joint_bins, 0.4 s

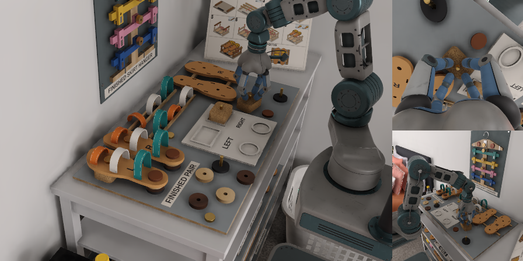R joints 68 -56 12 113 0 55 -89, 459 -223 64, -1 1 -100, 21 98 0, 33, tips 0 -26 158, 27 0 157, 0 26 157, -26 0 157. Torso joints 502. Base. Camera 37 1078 876, 34 -73 -59, -88 -47 6

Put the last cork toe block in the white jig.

128 128 130 130 128 124 128 53 128 127 128 128 128 128 128 128 128 128 128 128 128 128 128 128
